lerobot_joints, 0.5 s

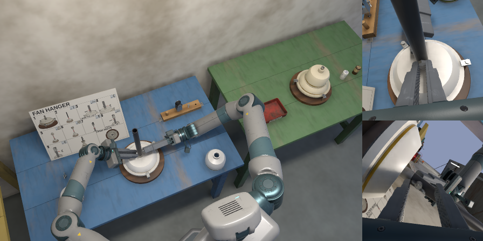R joints 75 45 -123 90 50 46 78, 627 -102 139, 31 95 0, -47 15 87, 48. L joints 78 21 -94 71 -54 59 -77, 650 -47 132, -23 -67 -70, -94 35 -3, 12. Torso joints 686. Base. Camera 36 244 1655, 34 -34 -88, -68 -73 2
{"right_j1.pos": 74.8, "right_j2.pos": 44.8, "right_j3.pos": -123.5, "right_j4.pos": 89.6, "right_j5.pos": 50.1, "right_j6.pos": 46.5, "right_j7.pos": 78.0, "right_grip.pos": 37, "left_j1.pos": 77.6, "left_j2.pos": 21.0, "left_j3.pos": -93.9, "left_j4.pos": 70.9, "left_j5.pos": -54.3, "left_j6.pos": 58.8, "left_j7.pos": -77.0, "left_grip.pos": 9, "t1.pos": 685.7, "forward.pos": 0.0, "left.pos": 0.0, "turn_left.pos": 0.0}

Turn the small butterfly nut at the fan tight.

{"right_j1.pos": 76.5, "right_j2.pos": 48.8, "right_j3.pos": -121.5, "right_j4.pos": 98.7, "right_j5.pos": 51.3, "right_j6.pos": 40.5, "right_j7.pos": 75.3, "right_grip.pos": 37, "left_j1.pos": 77.5, "left_j2.pos": 21.0, "left_j3.pos": -93.9, "left_j4.pos": 71.0, "left_j5.pos": -54.3, "left_j6.pos": 58.5, "left_j7.pos": -76.9, "left_grip.pos": 0, "t1.pos": 685.7, "forward.pos": 0.0, "left.pos": 0.0, "turn_left.pos": 0.0}
